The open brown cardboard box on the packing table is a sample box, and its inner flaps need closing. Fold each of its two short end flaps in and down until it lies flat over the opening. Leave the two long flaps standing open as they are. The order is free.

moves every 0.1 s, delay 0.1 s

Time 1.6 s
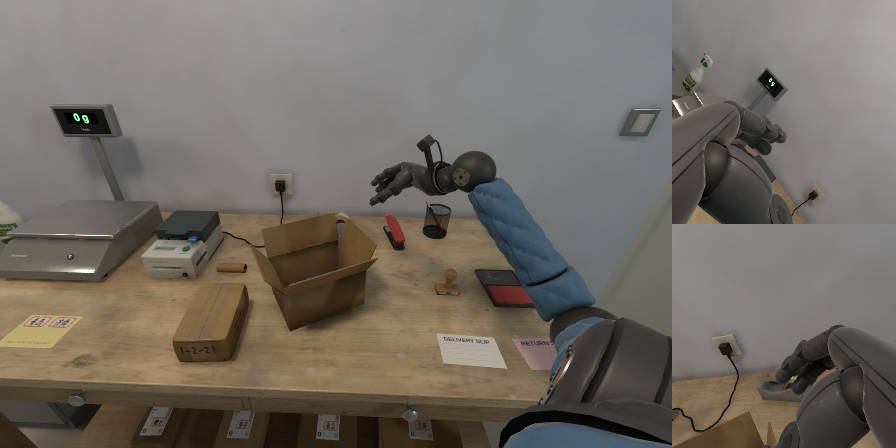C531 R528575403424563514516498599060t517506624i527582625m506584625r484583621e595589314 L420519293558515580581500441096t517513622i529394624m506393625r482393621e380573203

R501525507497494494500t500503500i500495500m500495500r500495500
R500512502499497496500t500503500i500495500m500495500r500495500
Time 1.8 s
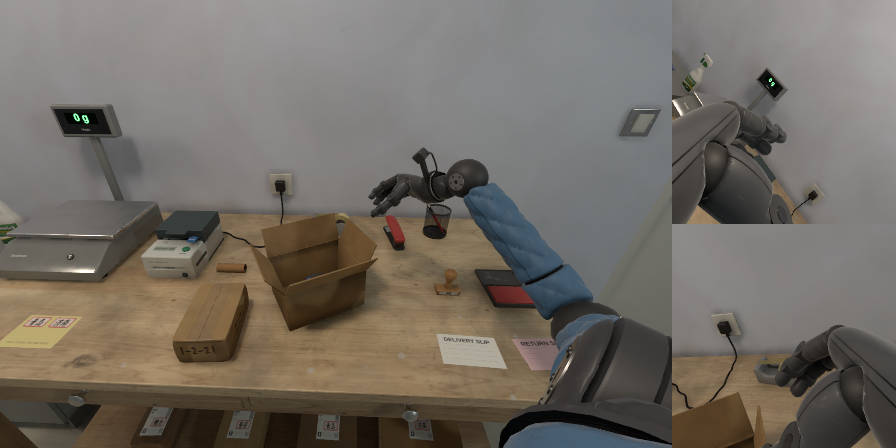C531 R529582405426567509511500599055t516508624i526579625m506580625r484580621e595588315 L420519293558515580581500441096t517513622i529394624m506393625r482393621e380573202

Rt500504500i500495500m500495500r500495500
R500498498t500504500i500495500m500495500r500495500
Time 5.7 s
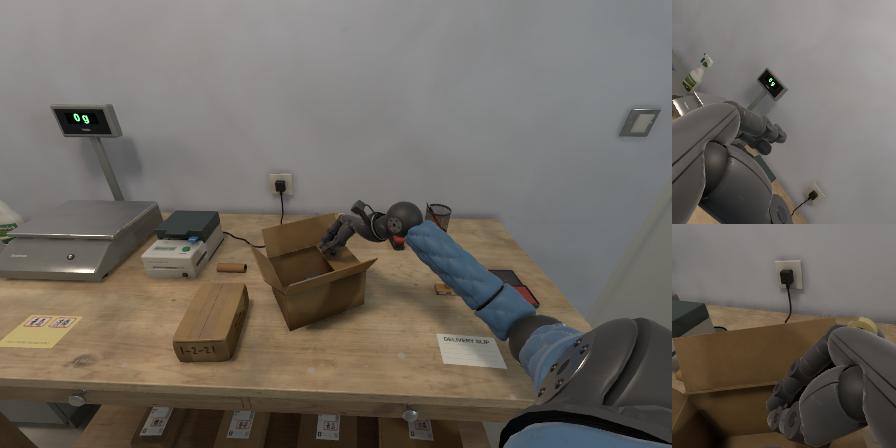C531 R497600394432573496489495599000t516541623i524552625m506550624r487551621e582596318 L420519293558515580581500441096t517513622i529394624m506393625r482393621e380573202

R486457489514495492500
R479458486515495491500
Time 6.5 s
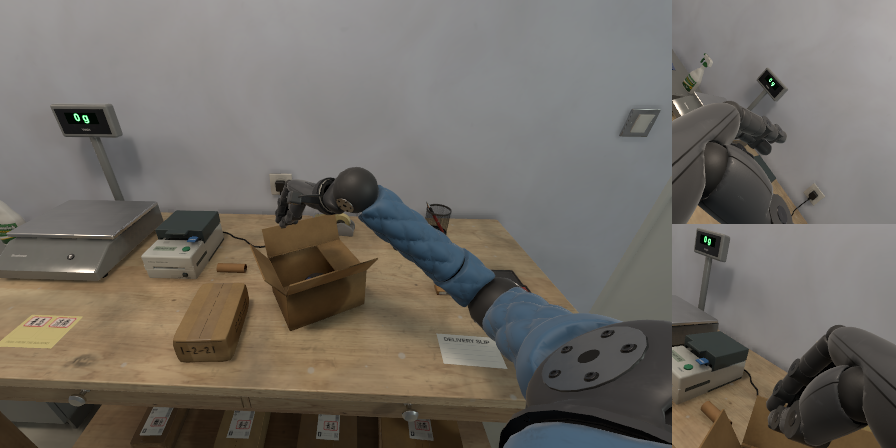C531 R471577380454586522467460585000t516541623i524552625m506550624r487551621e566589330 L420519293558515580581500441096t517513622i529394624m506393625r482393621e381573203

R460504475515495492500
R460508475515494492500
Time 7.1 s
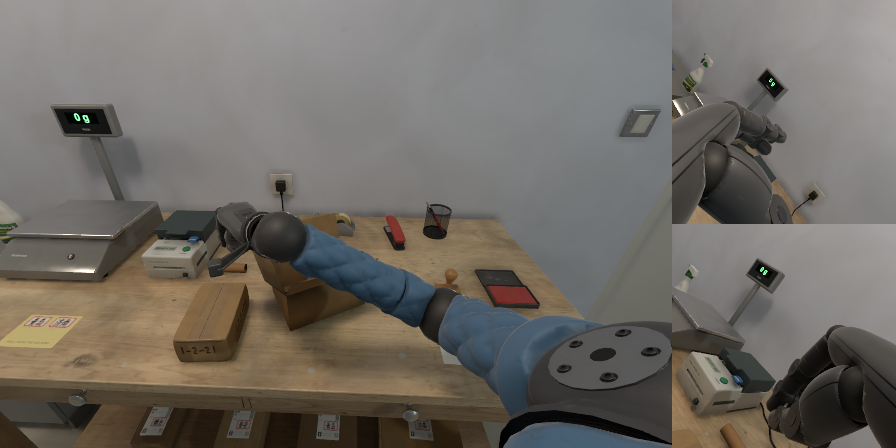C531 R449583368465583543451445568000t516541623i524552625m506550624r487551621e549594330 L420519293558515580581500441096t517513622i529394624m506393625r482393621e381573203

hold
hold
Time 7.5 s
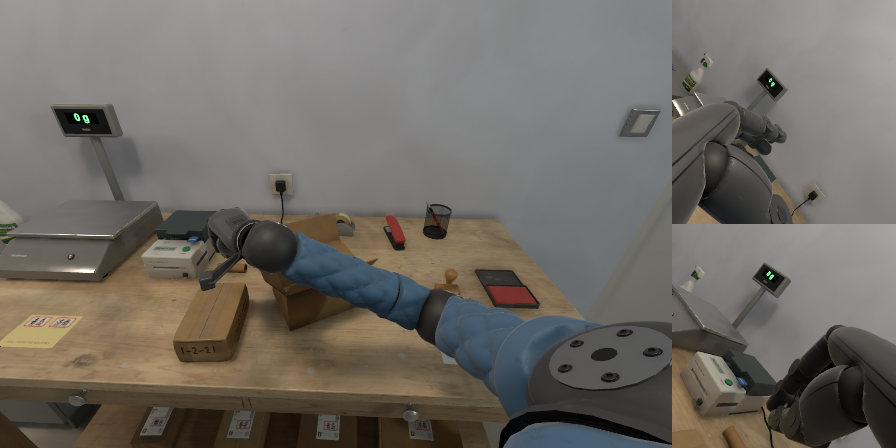C531 R448585367466583545449444566000t516541623i524552625m506550624r487551621e547594329 L420519293558515580581501441096t517513622i529394624m506393625r482393621e381573203

hold
R501499500
hold
R501499500
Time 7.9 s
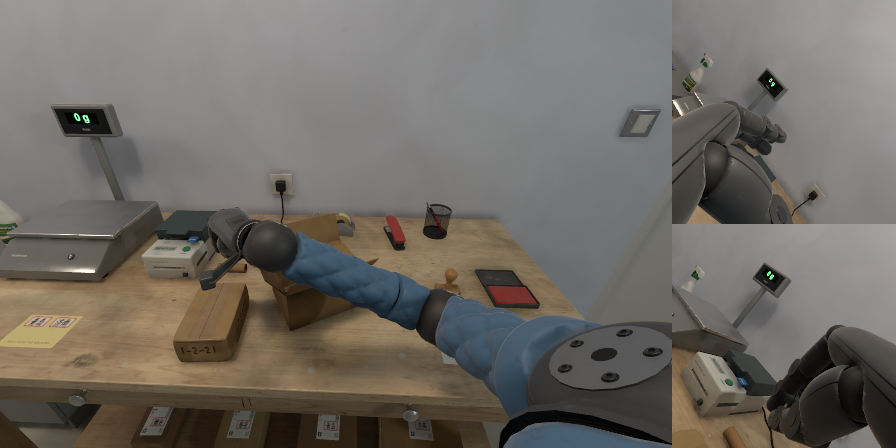C531 R448585367466583545449444566000t516541623i524552625m506550624r487551621e547594329 L420519293558515580581500441096t517513622i529394624m506393625r482393621e381573203

hold
R501499499
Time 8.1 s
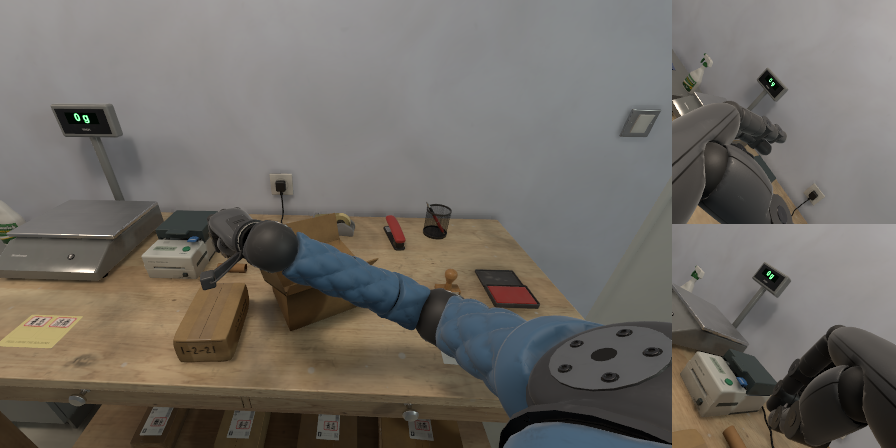C531 R448585368466583545449444566000t516541623i524552625m506550624r487551621e547594329 L420519293558515580581500441096t517513622i529394624m506393625r482393621e381573203

hold
R501503499
R500512500500501500500
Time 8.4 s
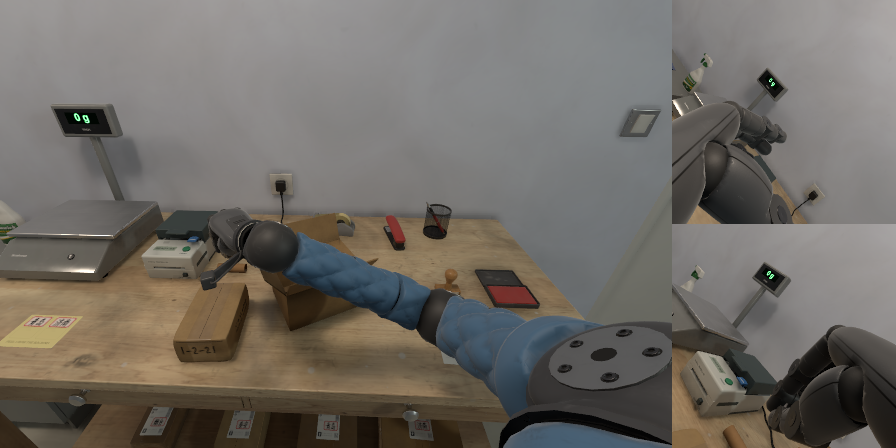C531 R448585368466583545449444566000t516541623i524552625m506550624r487551621e547594329 L420519293558515580581500441096t517513622i529394624m506393625r482393621e381573203

R500522501500503500500
R501530502500504500500
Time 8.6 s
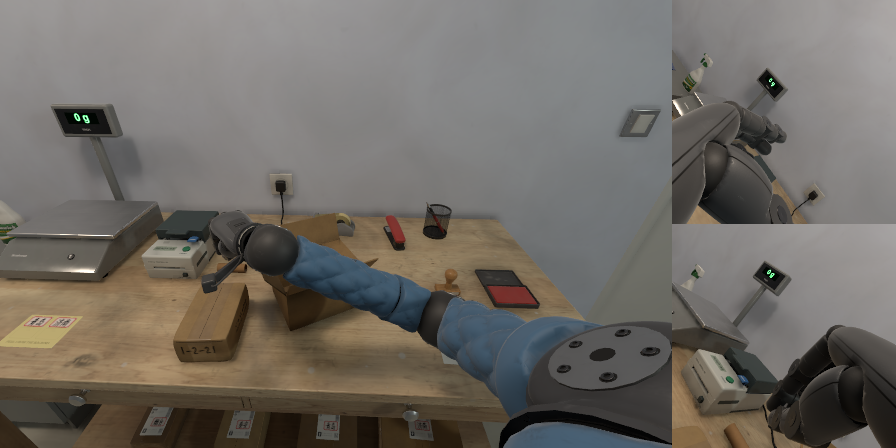C531 R448589368467583545450444566000t516541623i524552625m506550624r487551621e548597327 L420519293558515580581500441096t517513622i529394624m506393625r482393621e381573203

R505531504500504499500
R512527507500503499500
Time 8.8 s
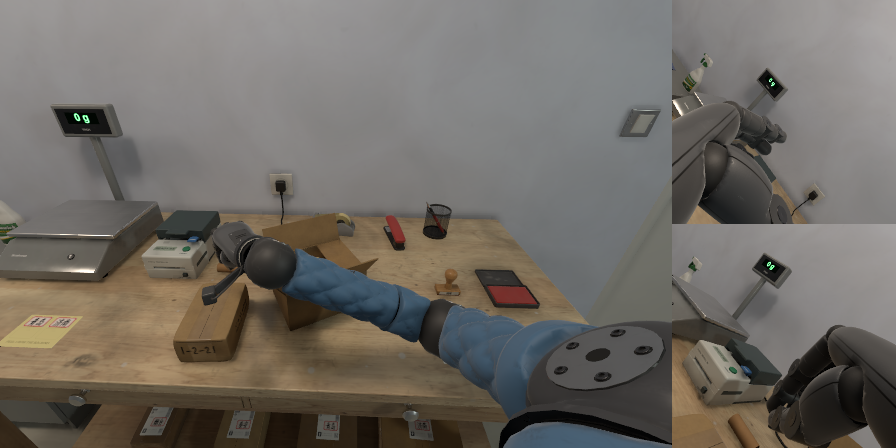C531 R448595369468583546452444568000t516541623i524552625m506550624r487551621e548598326 L420519293558515580581500441096t517513622i529394624m506393625r482393621e381573203

R519518511499504498500
R524504515498504496500e514492506
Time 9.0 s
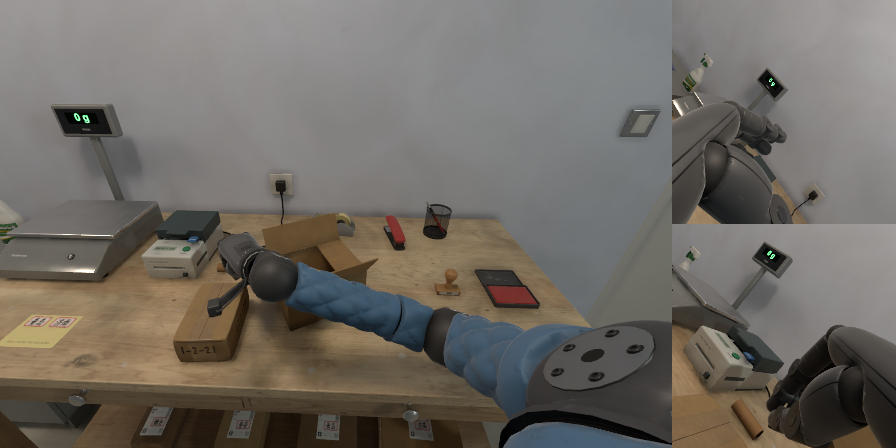C531 R451602371471584546453445569000t516541623i524552625m506550624r487551621e553601324 L420519293558515580581500441096t517513622i529394624m506393625r482393621e381573203

R527494517497504494500e515486511
R528493519497504494500e514486510
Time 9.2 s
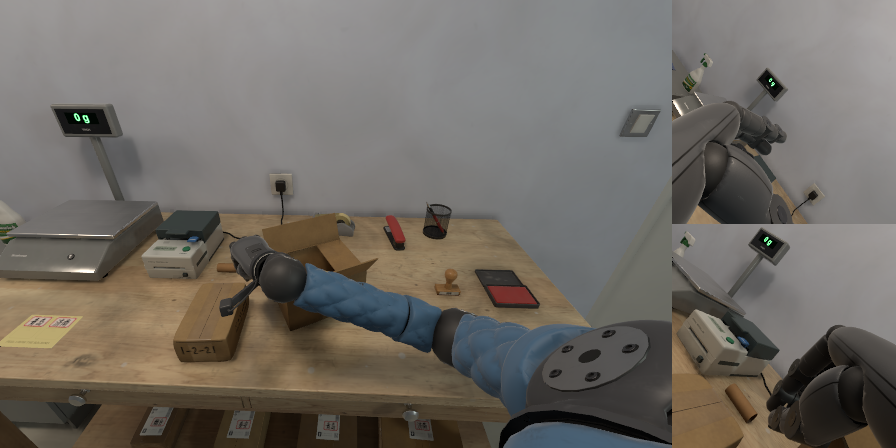C531 R457602375475585546454448572000t516541623i524552625m506550624r487551621e556598326 L420519293558515580581500441096t517513622i529394624m506393625r482393621e381573203

R528496520497504495500e514488508
R529501520497504495500e515490505
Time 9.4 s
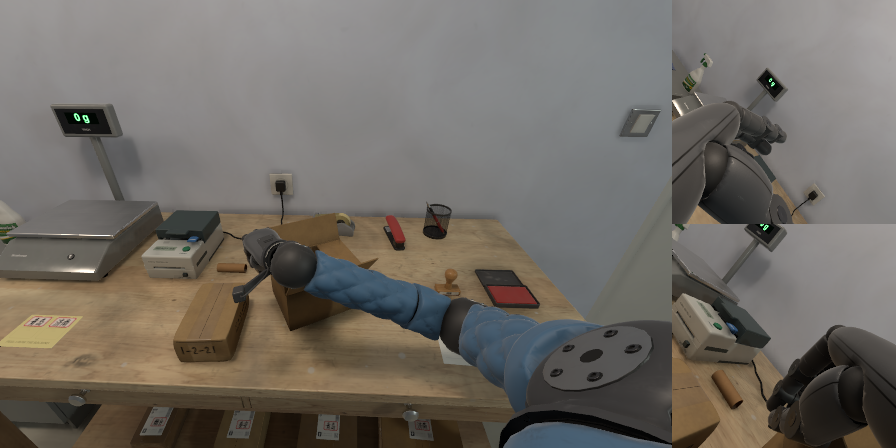C531 R463602379480588544454452574000t516541623i524552625m506550624r487551621e560595328 L420519293558515580581501441096t517513622i529394624m506393625r482393621e381573203

R527506517498504495500e516492503
R524510514498503497500
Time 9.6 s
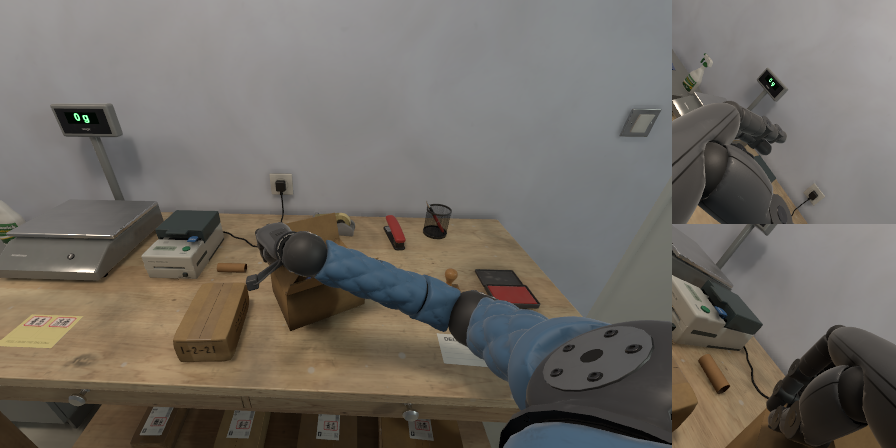C531 R468602382484589543454455576000t516541623i524552625m506550624r487551621e562594328 L420519293558515580581500441096t517513622i529394624m506393625r482393621e381573203

R519511510499502498500
R514509506
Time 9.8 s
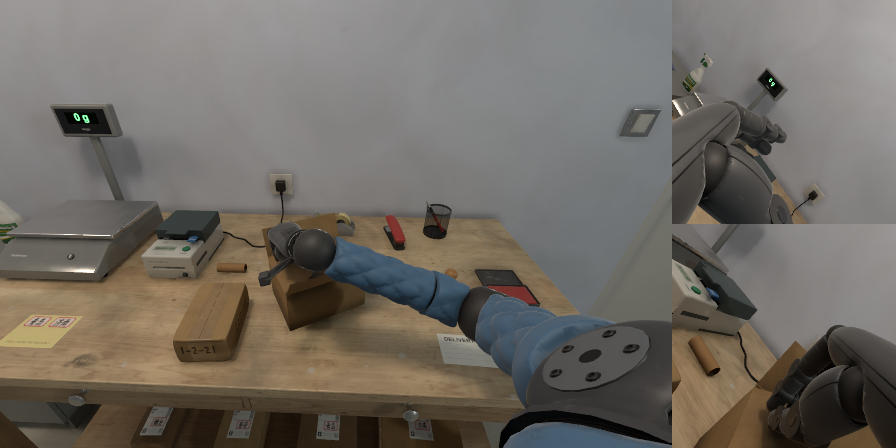C531 R475605386487590542455457578000t516541623i524552625m506550624r487551621e567592328 L420519293558515580581500441096t517513622i529394624m506393625r482393621e381573203

R508506503500500500500
Ri500498499
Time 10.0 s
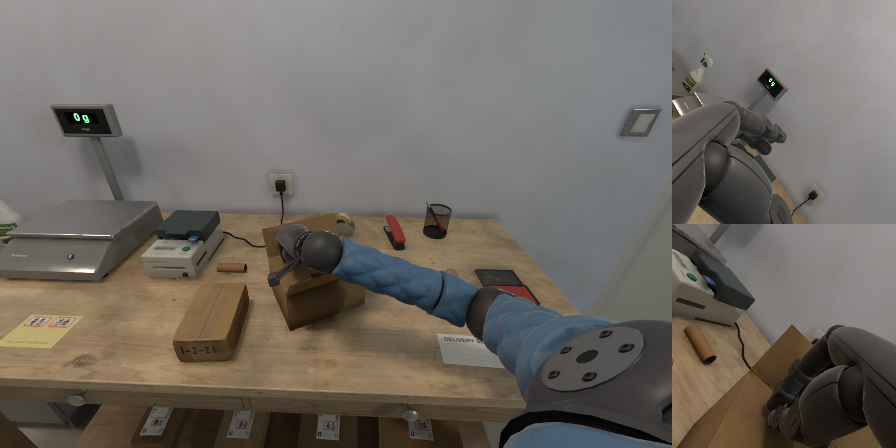C531 R477607387488590542455457579000t516541623i524552625m506550624r487551621e569592328 L420519293558515580581500441096t517513622i529394624m506393625r482393621e380573203

Rt502512495i499492497m500496498
R501501500t503524488i499484493m500493496
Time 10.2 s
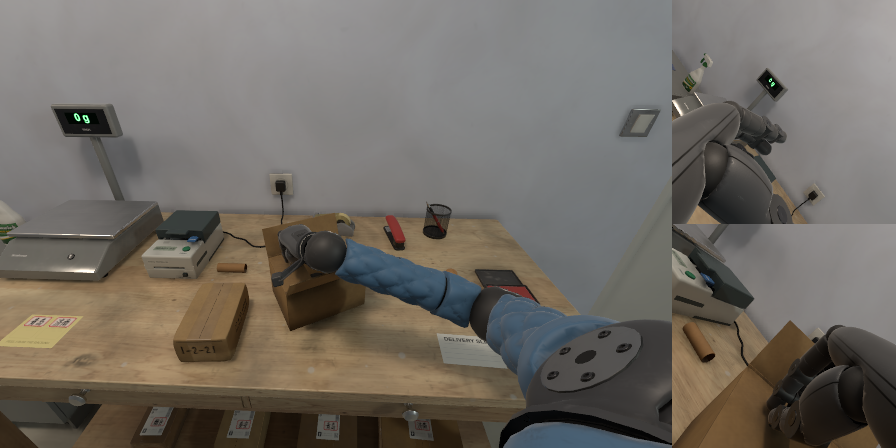C531 R477607388487590542455457579000t517542623i524553625m506551624r487551621e569592328 L420519293558515580581501441096t517513622i529394624m506393625r482393621e381573203

Rt505531482i498480490m500490494
R502494499t504525487i499485493m500495497r500504501
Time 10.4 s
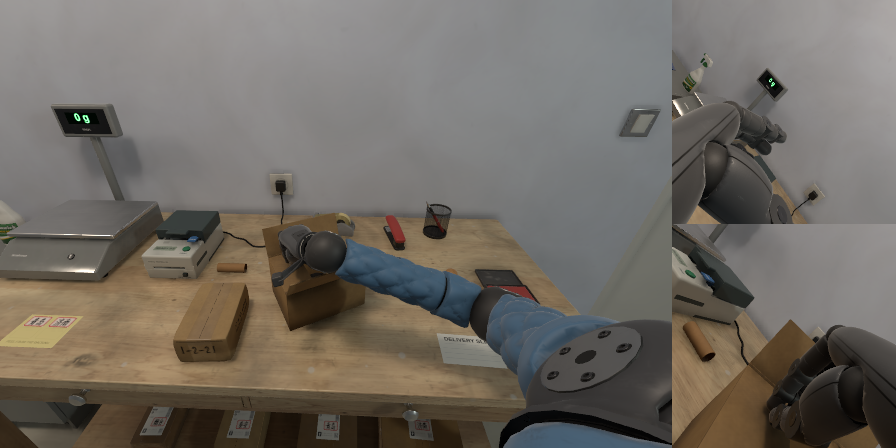C531 R478607388488590541455458579000t516545622i524552625m506550624r487551621e569592328 L420519293558515580581500441096t517513622i529394624m506393625r482393621e381573203

R504479497t501495501i501511503m500518504r498518504
R510464495503500501500t497459504i504539503m500542504r497539504
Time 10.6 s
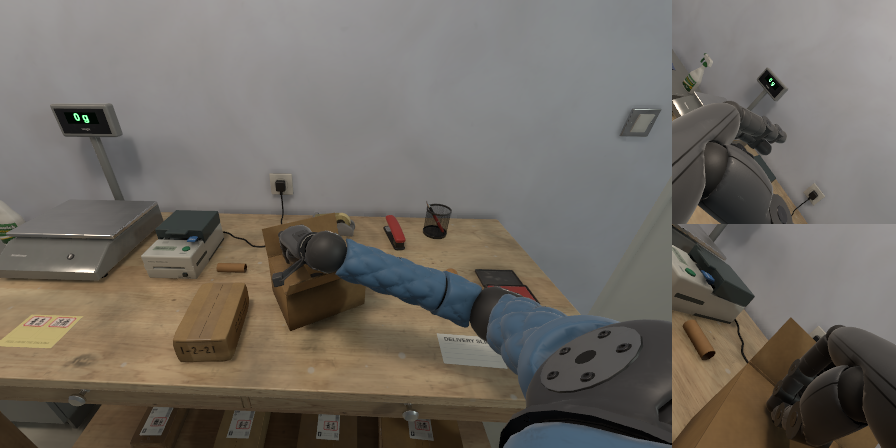C531 R478607387488590541455458579000t516546621i524552625m506550624r487552621e569591328 L420519293558515580581500441096t517513622i529394624m506393625r482393621e381573203

R517456493507500502500t497446502i505552499m500554501r495550498
R524456491510500503500t501451498i504542495
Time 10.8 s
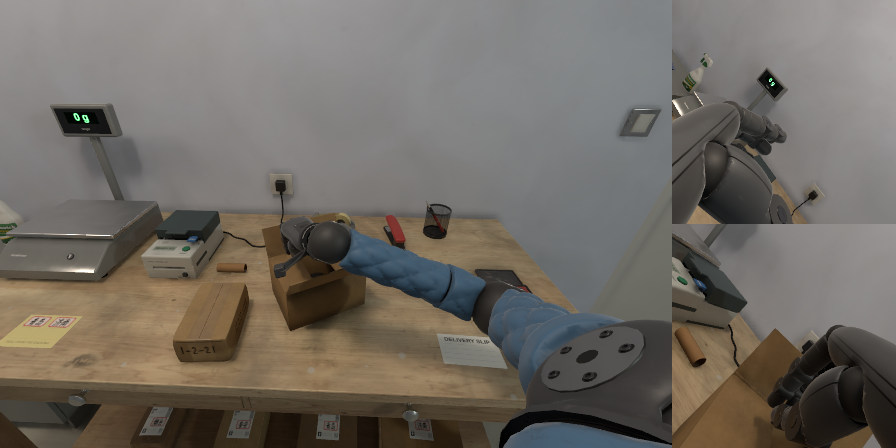C531 R481597386487589544455455577035t514525625i526576629m506578629r485579626e573587329 L420519293558515580581500441096t517513622i529394624m506393625r482393621e381573203

R530458490512500504500t503471495i502521495m500520496
R534461490512500504500t503487497m500506498e541473494
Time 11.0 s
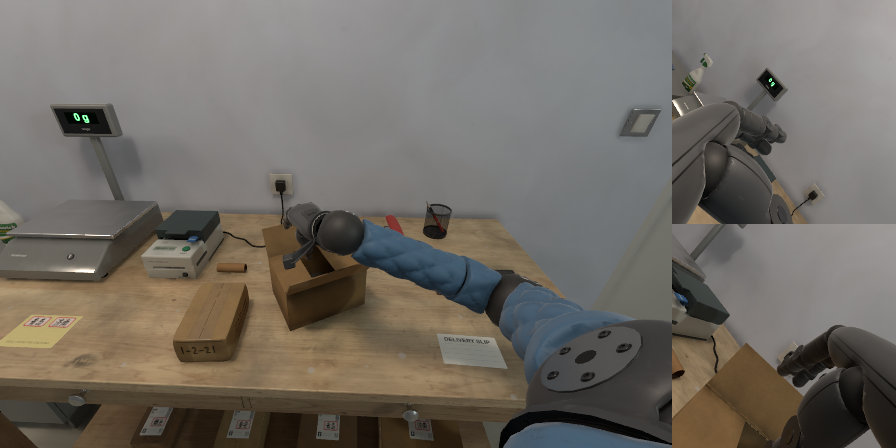C531 R485590385485585550456449574086t514498625i528599626m506602627r483602623e577585329 L420519293558515580581501441096t517513622i529394624m506393625r482393621e381573203

R537463489511500504500t501495499e545462492
R534468490510500503500
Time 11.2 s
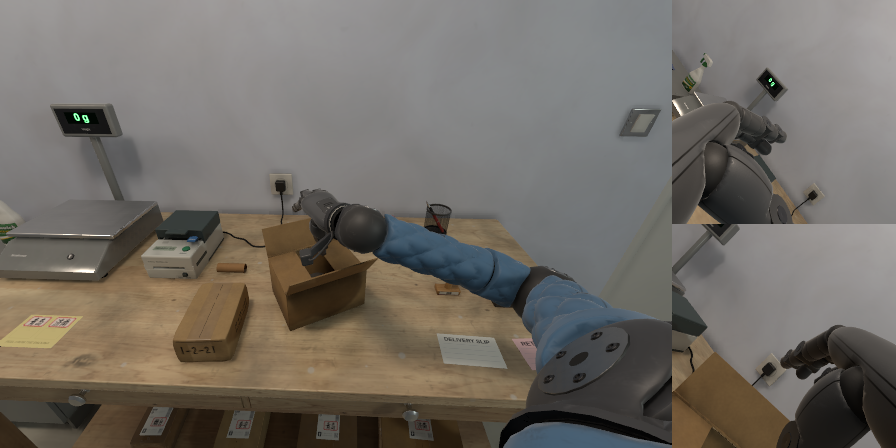C531 R494579383482578559458439568096t516486621i529606623m506608625r482607621e592574326 L420519293558515580581501441096t517513622i529394624m506393625r482393621e380573203

R523478493507500502500
R515484497505500501500
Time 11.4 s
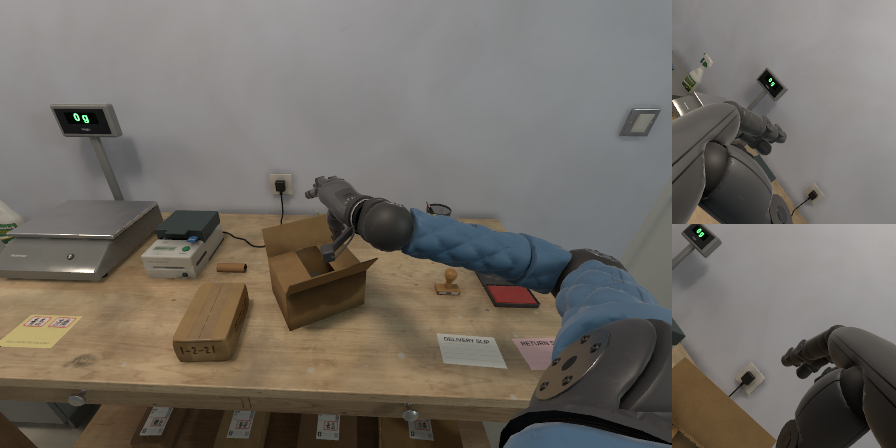C531 R501572381480574565459434563096t517486621i529607623m506608625r482607621e598566324 L420519293558515580581501441096t517513622i529394624m506393625r482393621e380573203

R513486498504501501500t500501500i500499500e514480494
R513486497504500501500e512493491
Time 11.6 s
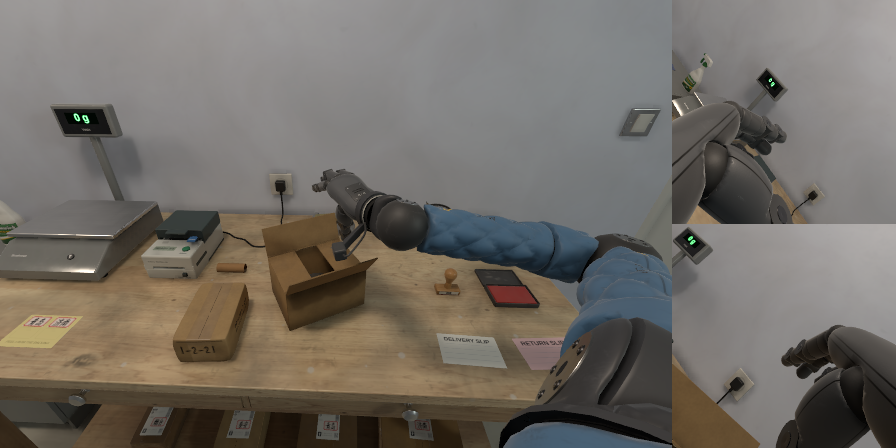C531 R503570381480572567460432561096t517486621i529607623m506608625r482607621e600562323 L420519293558515580581501441096t517513622i529394624m506393625r482393621e380573203

R514486496504500501500e510511488
R517484493505500502500e508524484
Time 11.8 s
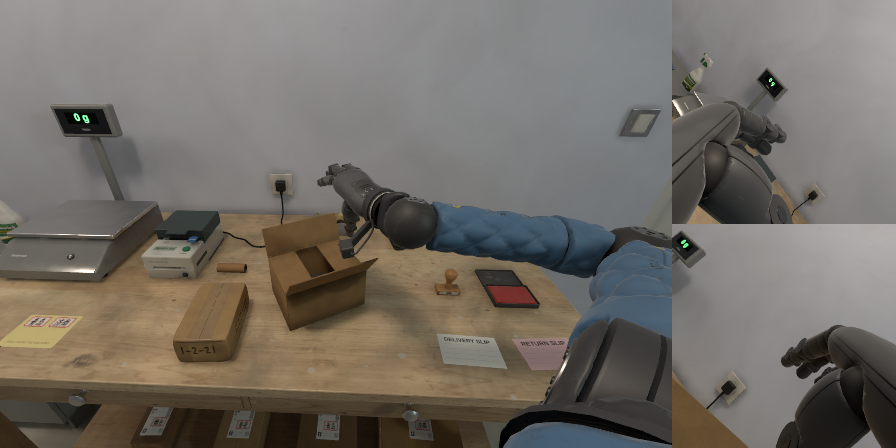C531 R505567381479569569460430559096t517487622i529606623m506608625r482607621e603561321 L420519293558515580581500441096t517513622i529394624m506393625r482393621e380573203

R517482490506500502500e507526483
R512487492e505516489
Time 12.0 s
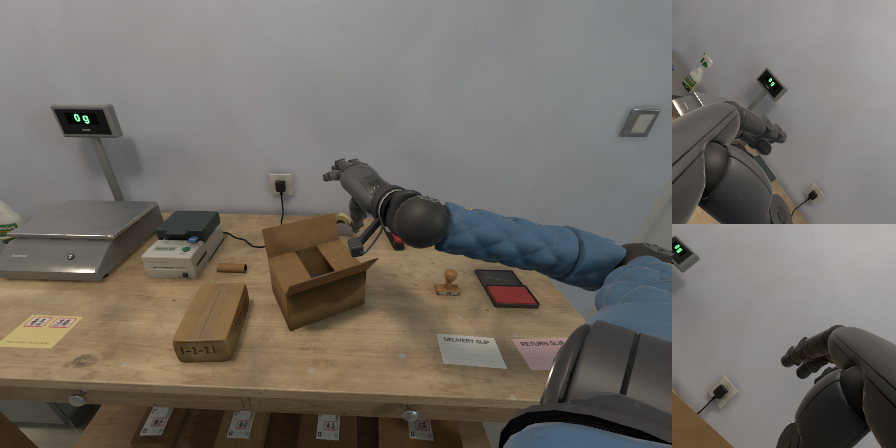C531 R509564379478567571461427557096t517487622i529606623m506608625r482607621e605567317 L420519293558515580581501441096t517513622i529394624m506393625r482393621e380573203

hold
hold
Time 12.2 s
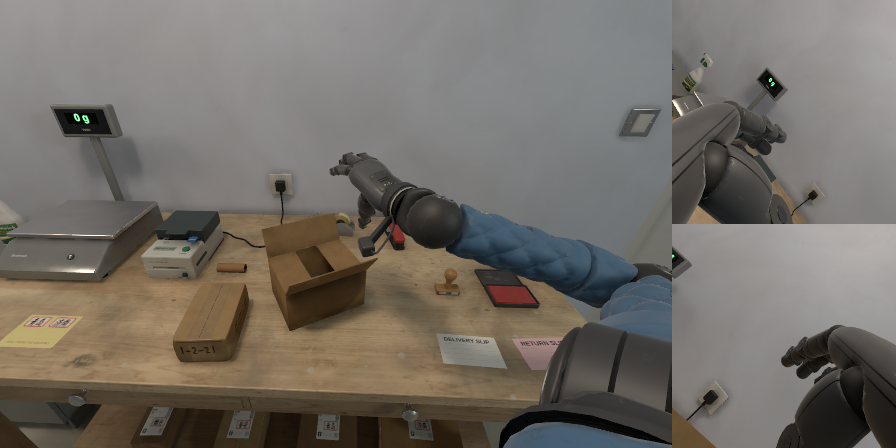C531 R512561378478564573462425554096t517487622i529606623m506608625r482607621e606571314 L420519293558515580581501441096t517513622i529394624m506393625r482393621e380573203

hold
hold
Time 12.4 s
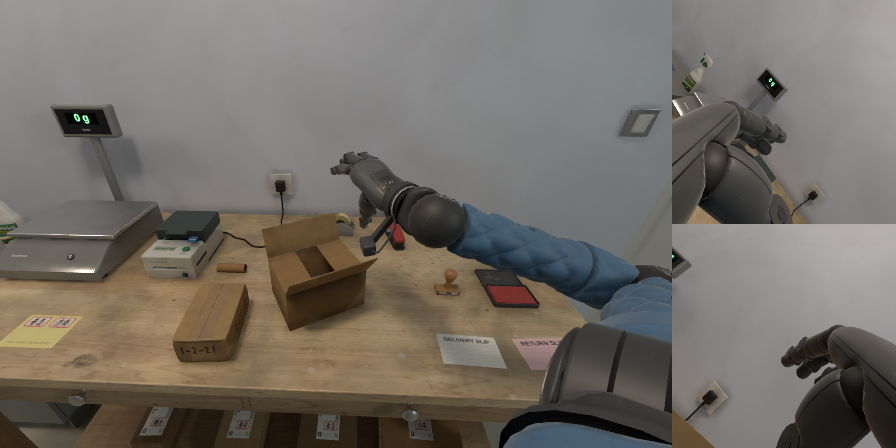C531 R512561378478565573462425554096t517487622i529606623m506608625r482607621e606571314 L420519293558515580581500441096t517513622i529394624m506393625r482393621e380573203

hold
hold
R500498497
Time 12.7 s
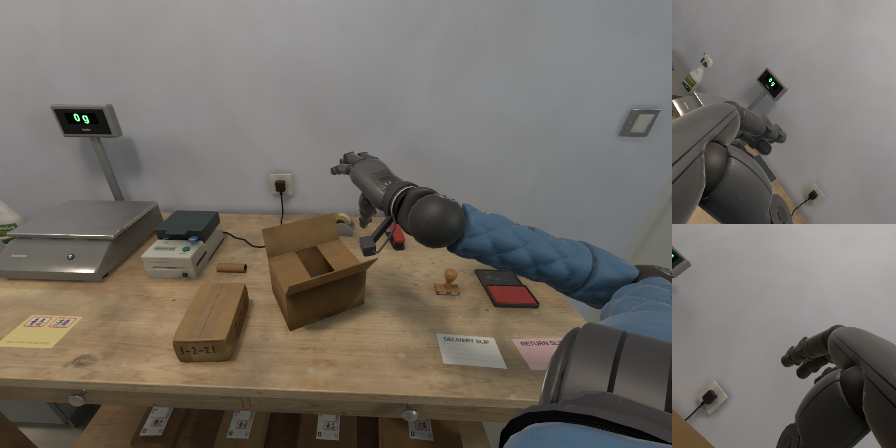C531 R512561378478564573462425554096t517487622i529606623m506608625r482607621e606571314 L420519293558515580581500441096t517513622i529394624m506393625r482393621e380573203

hold
R500498498
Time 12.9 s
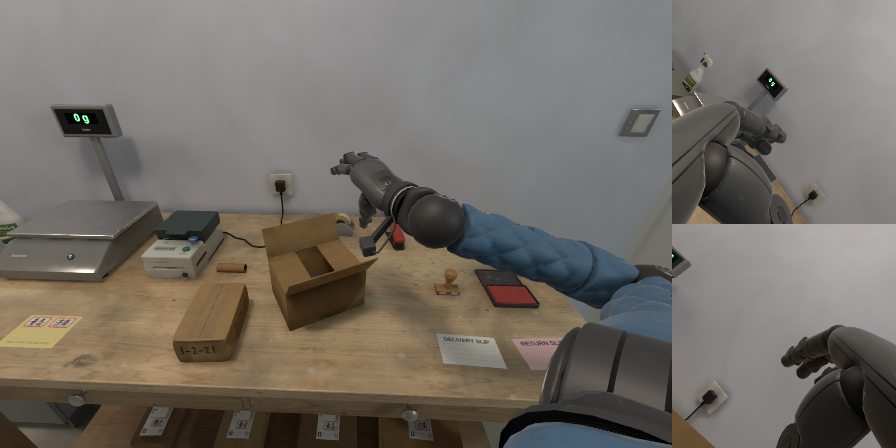C531 R511561378478565573462425554096t517487622i529606623m506608625r482607621e606571314 L420519293558515580581500441096t517513622i529394624m506393625r482393621e380573203

hold
hold
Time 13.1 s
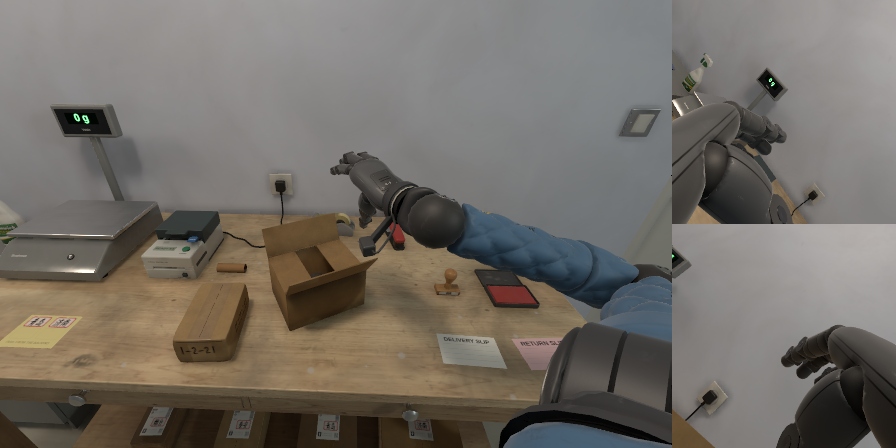C531 R511561378478565573462425554096t517487622i529606623m506608625r482607621e606571314 L420519293558515580581500441096t517513622i529394624m506393625r482393621e380573203

hold
hold
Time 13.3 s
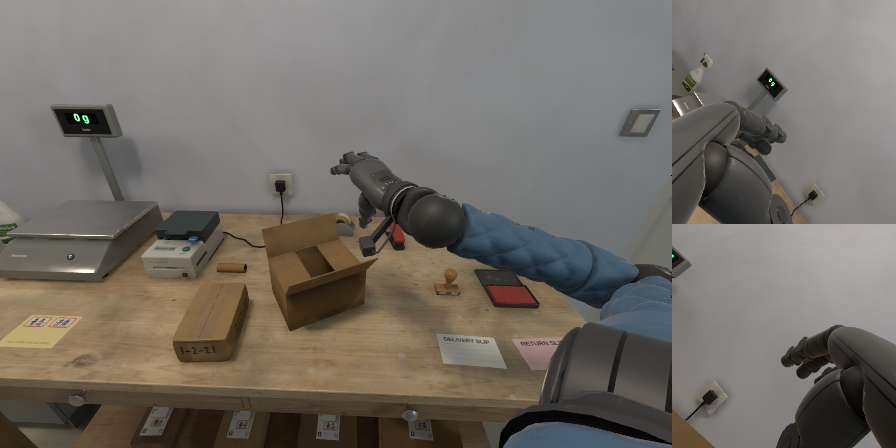C531 R511561378478565573462425554096t517487622i529606623m506608625r482607621e606571315 L420519293558515580581500441096t517513622i529394624m506393625r482393621e380573203

hold
hold
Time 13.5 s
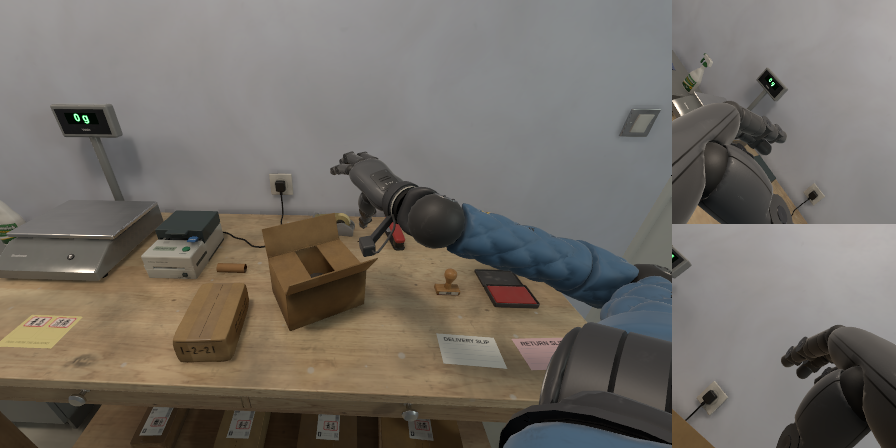C531 R511561378478565573462425554096t517487622i529606623m506608625r482607621e606571315 L420519293558515580581500441096t517513622i529394624m506393625r482393621e380573203

hold
hold
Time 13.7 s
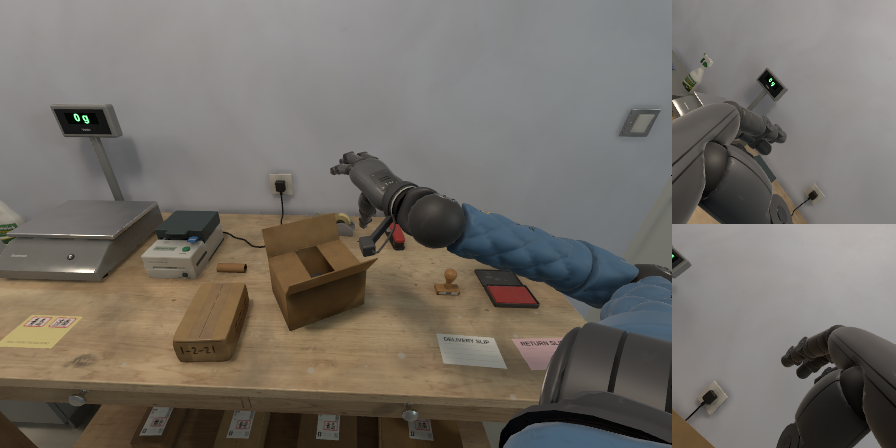C531 R511561378478565573462425554096t517487622i529606623m506608625r482607621e606571315 L420519293558515580581500441096t517513622i529394624m506393625r482393621e380573203

done
